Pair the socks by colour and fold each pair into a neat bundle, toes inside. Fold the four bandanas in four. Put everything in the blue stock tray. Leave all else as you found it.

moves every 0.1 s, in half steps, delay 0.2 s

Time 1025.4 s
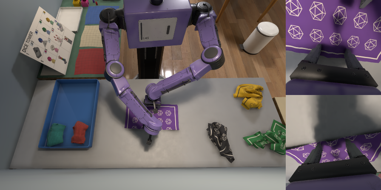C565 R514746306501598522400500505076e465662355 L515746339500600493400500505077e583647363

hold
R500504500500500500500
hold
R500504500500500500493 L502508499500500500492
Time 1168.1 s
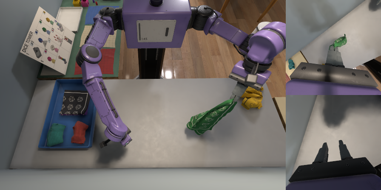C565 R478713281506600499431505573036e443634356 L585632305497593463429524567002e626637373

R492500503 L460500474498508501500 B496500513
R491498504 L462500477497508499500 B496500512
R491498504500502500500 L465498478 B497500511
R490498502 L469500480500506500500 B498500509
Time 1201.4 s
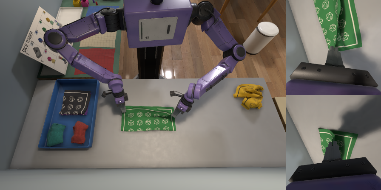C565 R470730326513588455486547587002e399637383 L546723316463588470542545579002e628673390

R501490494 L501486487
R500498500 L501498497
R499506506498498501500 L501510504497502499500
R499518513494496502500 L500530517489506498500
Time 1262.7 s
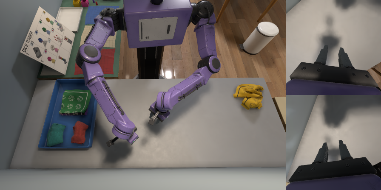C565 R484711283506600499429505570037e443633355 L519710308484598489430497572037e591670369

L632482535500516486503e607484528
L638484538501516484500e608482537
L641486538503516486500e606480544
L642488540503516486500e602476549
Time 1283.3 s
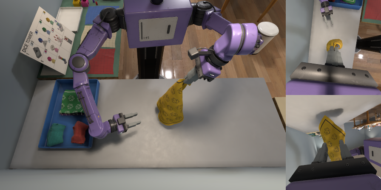C565 R494706309588531536462500593040e423656363 L542630323460592495503507600002e613629373

hold
hold
hold
hold
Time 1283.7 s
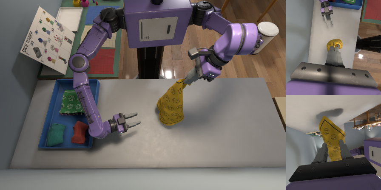C565 R494706309588531536462500593040e423656363 L542630323460592495503507600002e613629373

hold
hold
hold
hold
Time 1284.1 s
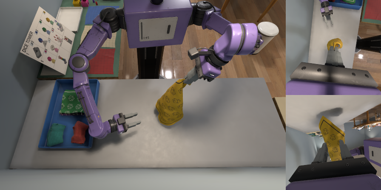C565 R494706309588531536462500593040e423656363 L542630323460592495503507600002e613629373

hold
hold
hold
hold
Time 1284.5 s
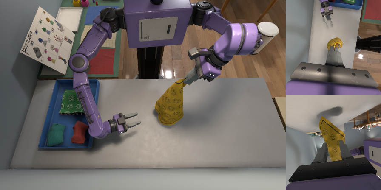C565 R494706309588531536462500593040e423656363 L542630323460592495503507600002e613629373

hold
hold
hold
hold
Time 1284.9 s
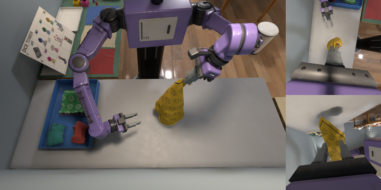C565 R494706309588531536462500593040e423656363 L542630323460592495503507600002e613629373

hold
hold
hold
hold
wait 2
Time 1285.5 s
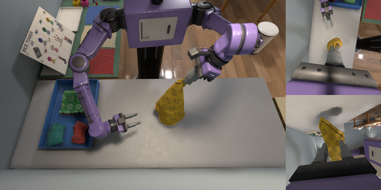C565 R494706309588531536462500593040e423656363 L542630323460592495503507600002e613629373

hold
hold
hold
hold
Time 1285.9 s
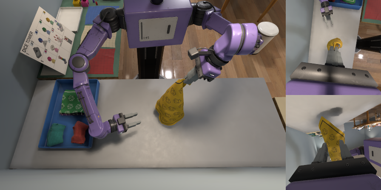C565 R494706309588531536462500593040e423656363 L542630323460592495503507600002e613629373

hold
hold
hold
hold
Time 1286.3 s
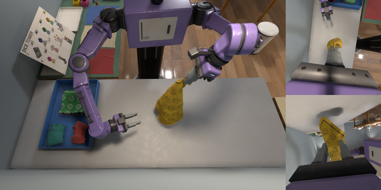C565 R494706309588531536462500593040e423656363 L542630323460592495503507600002e613629373

hold
hold
hold
hold
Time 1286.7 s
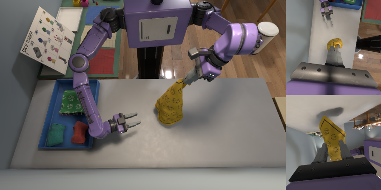C565 R494706309588531536462500593040e423656363 L542630323460592495503507600002e613629373

hold
hold
hold
hold
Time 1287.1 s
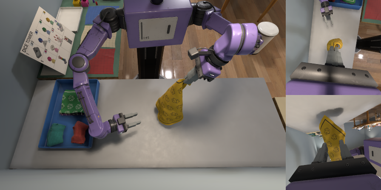C565 R494706309588531536462500593040e423656363 L542630323460592495503507600002e613629373

hold
hold
hold
hold
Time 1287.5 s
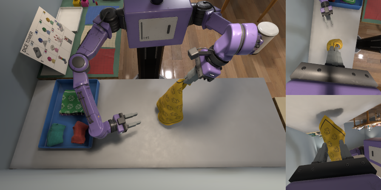C565 R494706309588531536462500593040e423656363 L542630323460592495503507600002e613629373

hold
hold
hold
hold
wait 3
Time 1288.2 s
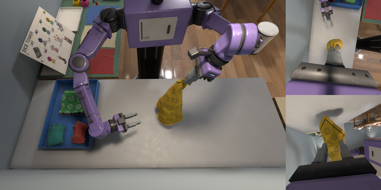C565 R494706309588531536462500593040e423656363 L542630323460592495503507600002e613629373

hold
hold
hold
hold
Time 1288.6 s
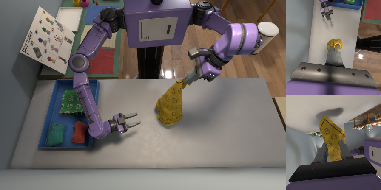C565 R494706309588531536462500593040e423656363 L542630323460592495503507600002e613629373

hold
hold
hold
hold
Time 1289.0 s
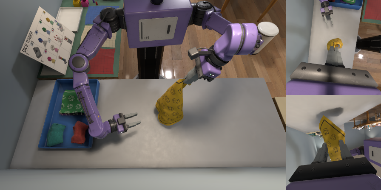C565 R494706309588531536462500593040e423656363 L542630323460592495503507600002e613629373

hold
hold
hold
hold
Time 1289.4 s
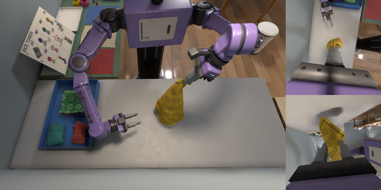C565 R494706309588531536462500593040e423656363 L542630323460592495503507600002e613629373

hold
hold
hold
hold
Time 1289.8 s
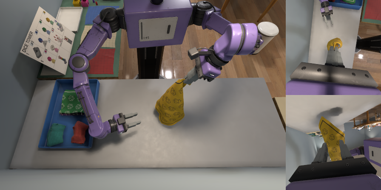C565 R494706309588531536462500593040e423656363 L542630323460592495503507600002e613629373

hold
hold
hold
hold
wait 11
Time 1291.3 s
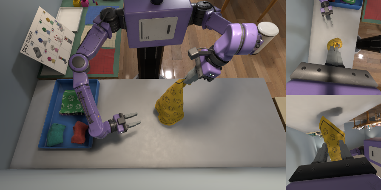C565 R494706309588531536462500593040e423656363 L542630323460592495503507600002e613629373

hold
hold
hold
hold
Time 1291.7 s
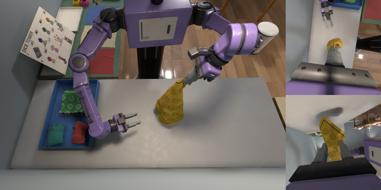C565 R494706309588531536462500593040e423656363 L542630323460592495503507600002e613629373

hold
hold
hold
hold
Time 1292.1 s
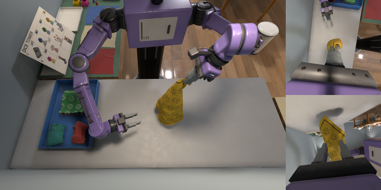C565 R494706309588531536462500593040e423656363 L542630323460592495503507600002e613629373

hold
hold
hold
hold
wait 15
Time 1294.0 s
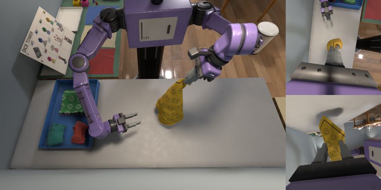C565 R494706309588531536462500593040e423657363 L542630323460592495503507600002e613629373

hold
hold
hold
hold
